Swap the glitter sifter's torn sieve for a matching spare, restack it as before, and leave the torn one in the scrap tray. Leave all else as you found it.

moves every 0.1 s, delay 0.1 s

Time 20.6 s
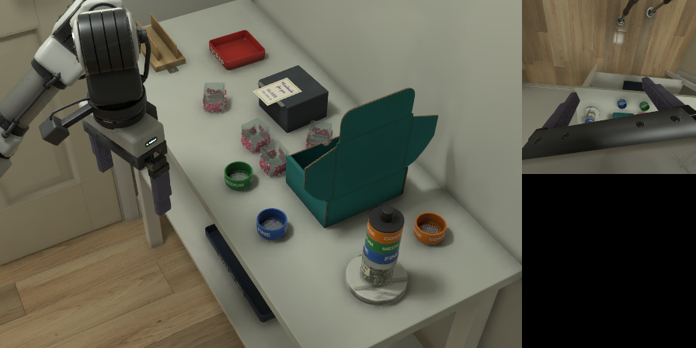C544 R455671421500600500427500568110e429655496

hold
R500498500
R500492500e500492500
R500485500e500484500
R500479500e500479500
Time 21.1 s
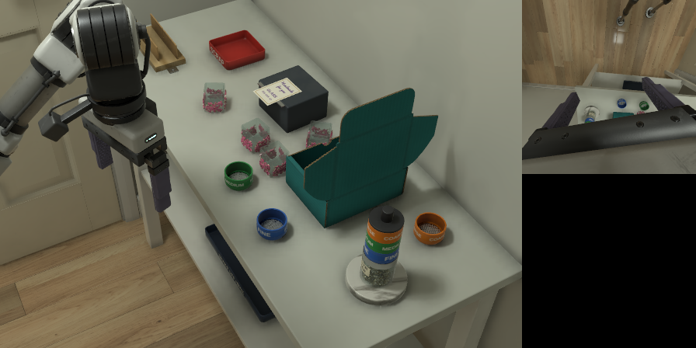C544 R455668421500600500427500568110e429654495

R500474500e500477498
R500474500e500477498
R500478500e500478500
R500479500e500478500
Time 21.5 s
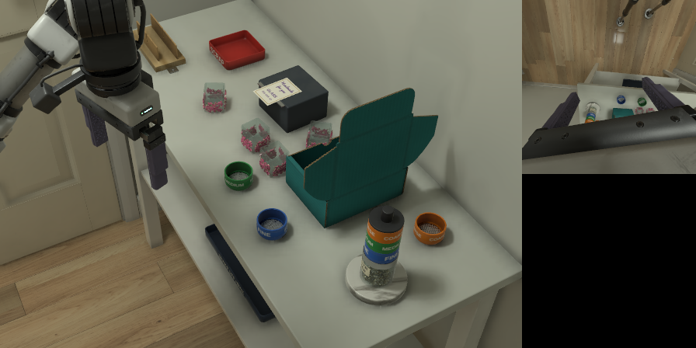C544 R455658421500600500427500568110e429645495

R500478500e500478500
R500478500e500478500
R500479500e500478500
R500479500e500479500
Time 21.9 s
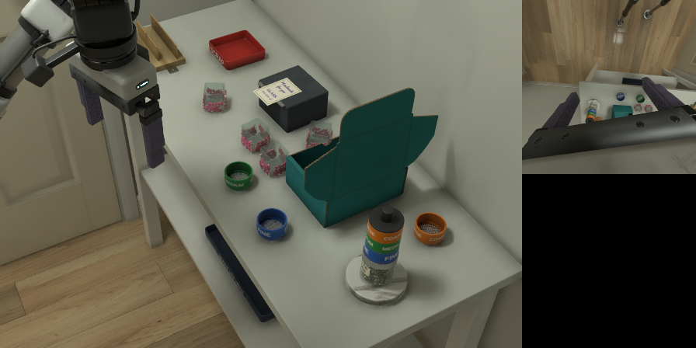C544 R455648421500600500427500568110e429635495

R500481500e500480500
R500485500e501482502
R500492500e501488503
hold
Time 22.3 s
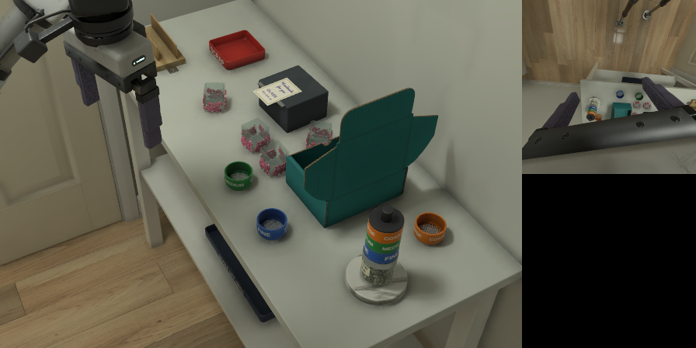C544 R455641421500600500427500568110e429627495

hold
R500499500
hold
hold
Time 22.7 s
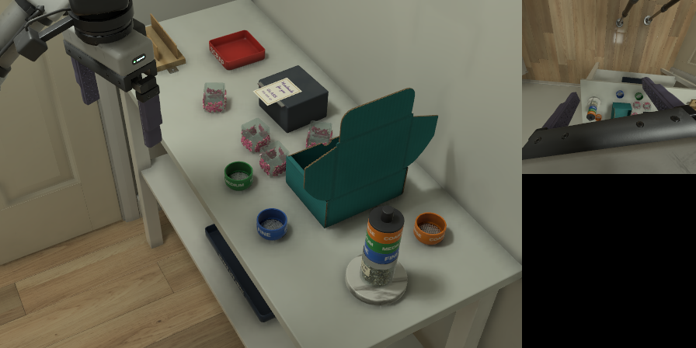C544 R455641421500600500427500568110e429626496

B504500500
B516500500
B531500500
B544500500
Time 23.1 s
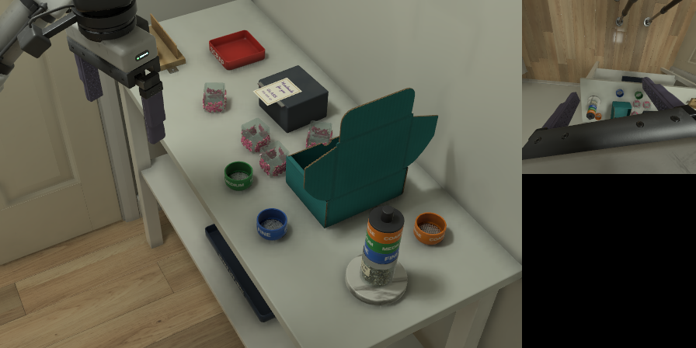C544 R457640424501600500427500568110e431625497

B554500500
B559500500
B559500500
B553500500
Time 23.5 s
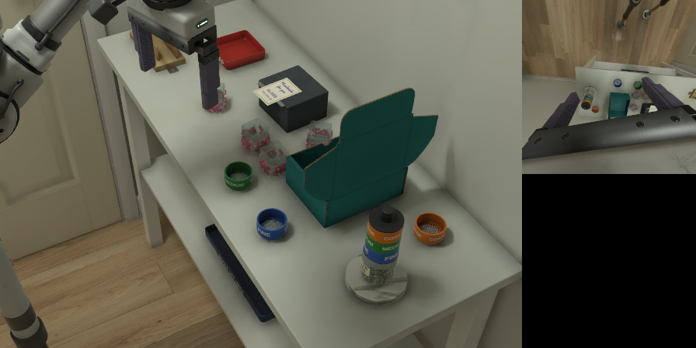C544 R474641441500600500427500568110e445625513

B544500500
B531500500
B516500500
hold
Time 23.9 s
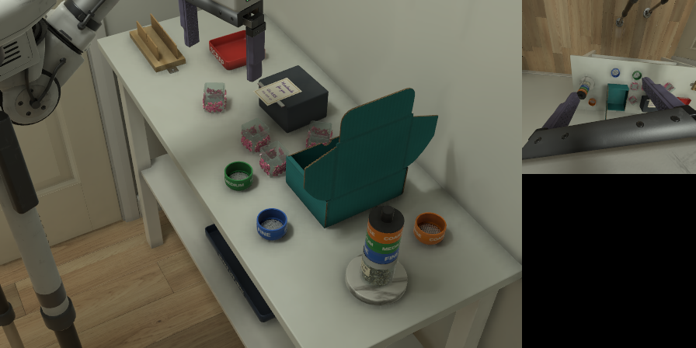C544 R486641454500600499427500568110e459625527

hold
hold
hold
hold
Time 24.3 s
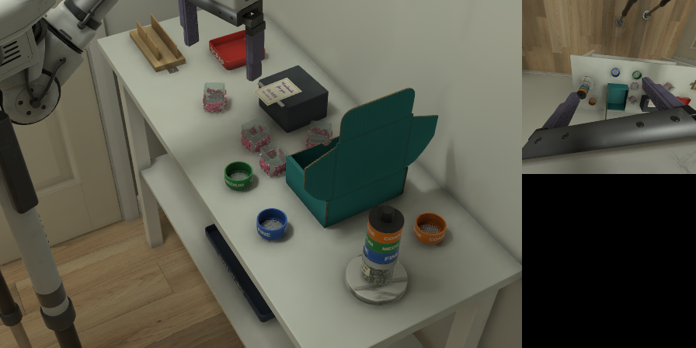C544 R485641454500600500427500568110e459625528

hold
R501501500
R509508499500501500500
R518516498500503500494
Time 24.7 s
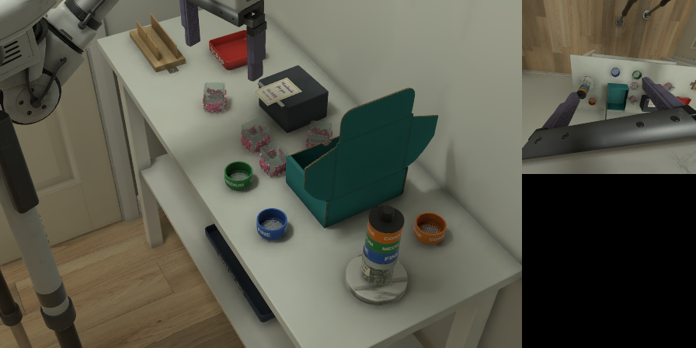C544 R486641454500600500427500568110e459625528

R528525497500504500500
R535531497500505500490
R539535497500505500500
R540536497500505500496
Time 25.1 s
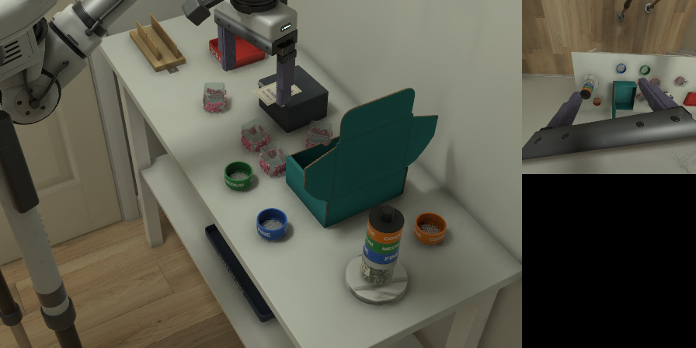C544 R498652453500600500431500573100e465631527

R540536496500506500500
R540535496500506499496
R541535496500506499500
R541536496500506499496
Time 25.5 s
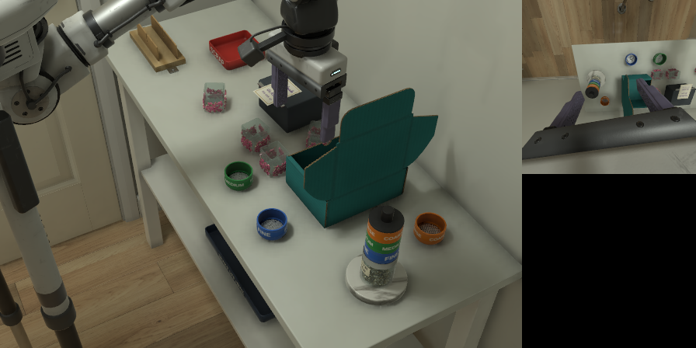C544 R516668451500600500438500578092e472641523

R540536496500506499500
R540536496500505499496
R541535496500505500500
R541535496500506500496
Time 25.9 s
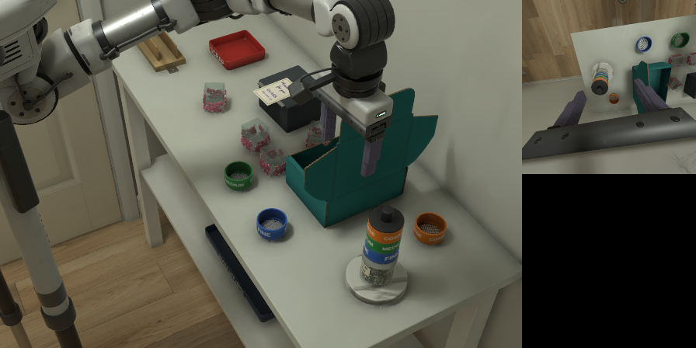C544 R533683450500600500444499583084e478649517

R539534496499506499500
R535532497499505499500
R523527498500503499500
R510521499
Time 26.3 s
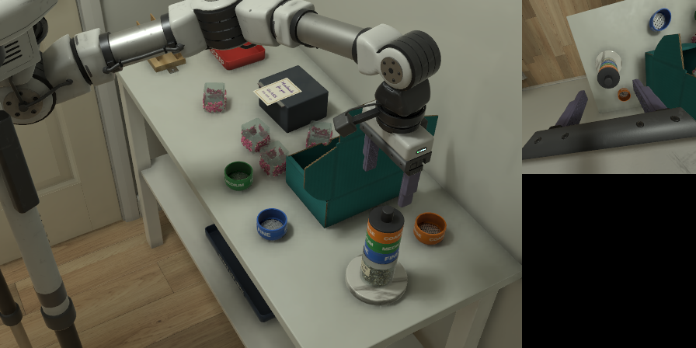C544 R548698449499600500451500587080e483658508

R503511500
R501503500
hold
hold
hold
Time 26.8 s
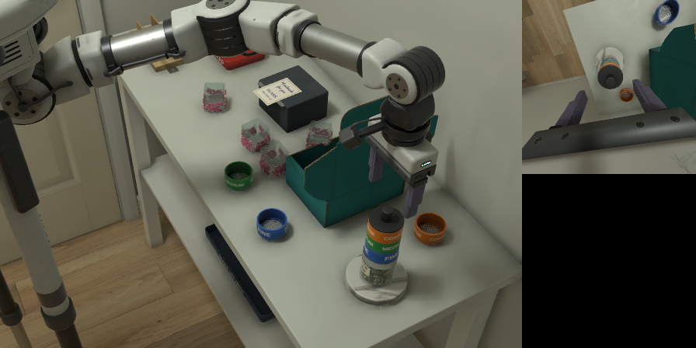C544 R550702448500600500452500588080e484660507

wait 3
R500511500500500500497
R500524501500500500495
R500536502
R500540502
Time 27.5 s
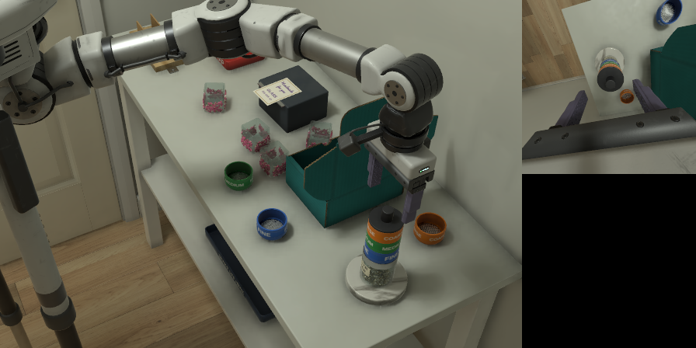C544 R550706448500600500452500587080e484663508

R500535501
R500525501
R500513501
R500504500
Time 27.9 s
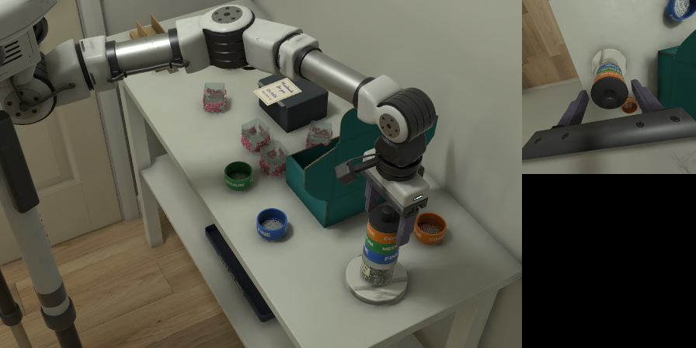C544 R550721449500600500452500588075e485670510

hold
R500500499500500500495
R500500500
hold
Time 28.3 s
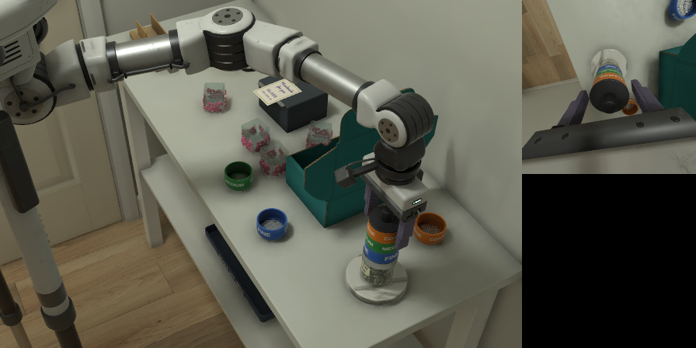C544 R550722449500600500452500588075e485670510

R500500500500500500495
hold
R500500500500500500495
hold
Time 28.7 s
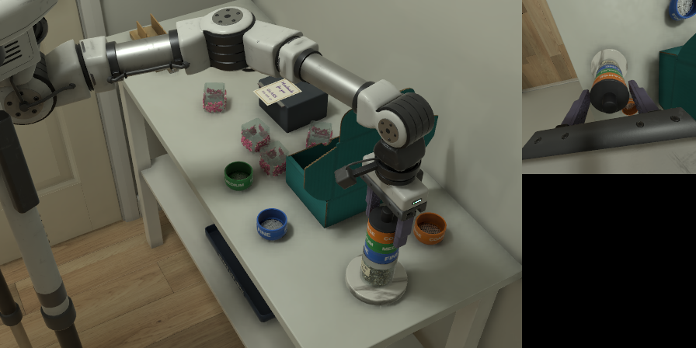C544 R550722449500600500452500588062e485670510

R500500500500500500495
hold
R500500500500500500495
hold
